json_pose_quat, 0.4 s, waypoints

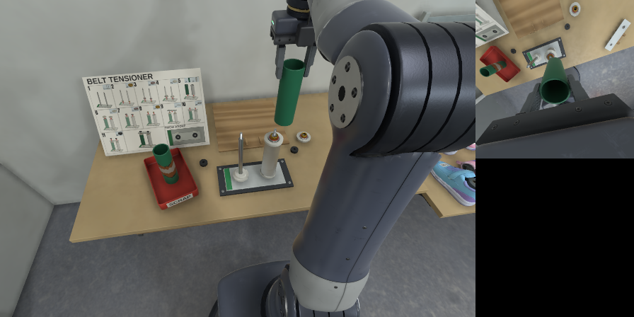R 487 -51 438, 0 -1 -100, -4 -100 1, 52. Base. Head -8 51. Camera 16 143 729, 62 -9 -78, -14 -99 0
{"arm": {"position": [0.487, -0.051, 0.438], "rotation": [0.005, 1.000, -0.018, -0.002], "gripper": 0.052}, "base": [0.000, 0.000, 0.000], "head": [-0.140, 0.890]}

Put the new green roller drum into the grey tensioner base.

{"arm": {"position": [0.499, 0.040, 0.431], "rotation": [0.002, 1.000, -0.015, -0.001], "gripper": 0.040}, "head": [-0.142, 0.889]}
